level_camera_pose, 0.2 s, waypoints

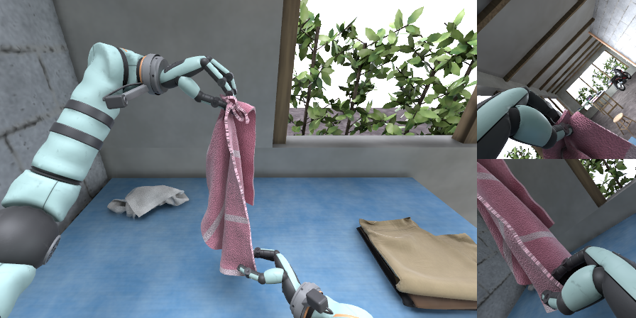R 10 397 307, -98 7 17, 17 0 98, 8, tips 13 29 103, 17 49 104, 3 52 105. L -19 93 385, 74 67 -8, -66 75 7, 0, tips 20 -35 104, 17 -49 107, 4 -45 104. Base. Head 0 20. Camera 1394, 0 46 89, 100 0 0
R502599327402507517517500598008t500500500i500500500m500500500 L495523346574567492434575507000t500500500i500500500m500500500 B500500500 E500500

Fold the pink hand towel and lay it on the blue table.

R502599327402507517517500598000t501516494i500490496m500494497 L495523346574567492434574507000t500463475i498532482m500511493
